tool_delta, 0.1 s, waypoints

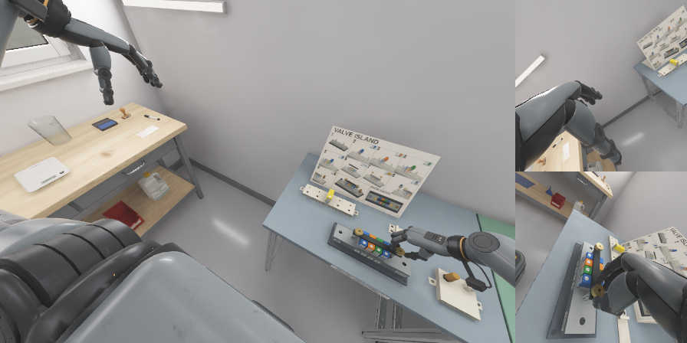R 490 611 198, 1 100 0, -61 1 79, 20, tips 14 29 123, 25 67 125, 6 63 124, -13 40 62. L -295 167 420, 0 100 0, -51 0 -86, 96, tips 17 13 122, 29 -106 123, 6 -107 125, -18 -107 121. Base. Camera 720, 0 73 68, 100 0 0

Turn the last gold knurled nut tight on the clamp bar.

R501501501500499459503t500498500i500502500m500501500r500500500 L499499500 B500500500
